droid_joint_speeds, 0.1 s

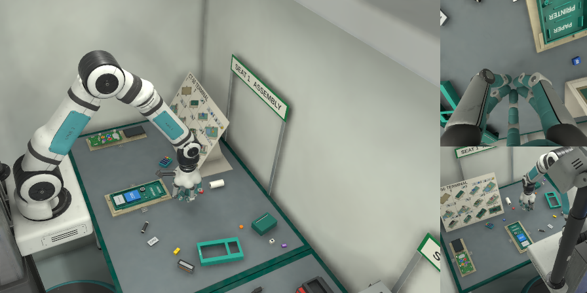R joints 0 30 117 3 33 -18, 524 8 76, -1 2 -100, 96 27 0, 15, tips 0 -19 145, 12 -4 144, 8 11 144, -8 11 144, -13 -5 144. Torso joints 697. Base. Camera 85 -924 1182, 40 66 -64, 88 -47 7

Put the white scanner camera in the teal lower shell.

[0.14, 0.15, -0.24, 0.04, 0.18, -0.52, 0.88, 0.000, -0.047, 0.034, 0.107, -0.039, 0.058, 0.067, 0.093, 0.063, -0.073, 0.092, 0.065, -0.118, -0.042, 0.059, 0.000, 0.000, 0.000, 0.00]
